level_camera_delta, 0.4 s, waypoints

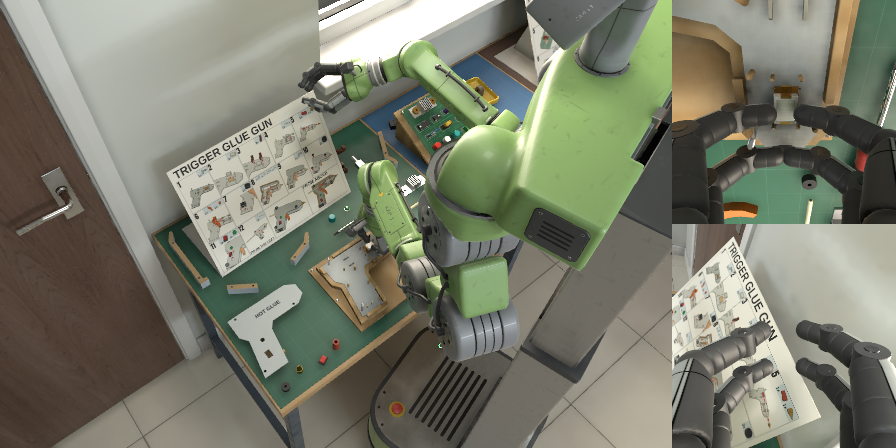R -65 915 1023, -92 39 2, -19 -50 84, 20, tips 18 -18 147, 18 18 146, -18 18 146, -18 -18 146. L 95 1232 830, 4 100 3, -60 0 80, 12, tips 18 14 132, 18 -13 131, -18 -7 129, -18 7 128. Base. Camera 2009, 0 81 58, 100 0 0

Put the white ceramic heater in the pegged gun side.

R500500500500500500500t500500500i500500501m500500500r500500500 L500507500500500500488t500495497i500508496m500501500r500499500 B500500500
